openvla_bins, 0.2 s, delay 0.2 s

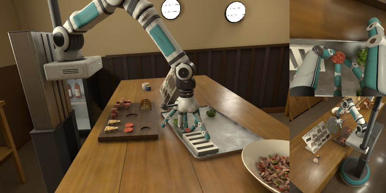R 183 140 786, 9 95 29, 64 -27 72, 33, tips 0 -25 146, 102 -33 138, 15 21 146, -13 19 146, -104 -34 136. Base. Camera 402, -7 -95 -30

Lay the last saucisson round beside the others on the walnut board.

128 125 127 128 128 128 30 128 128 128 125 129 130 128 128 128 128 128 128 128 128 128 128 128 128
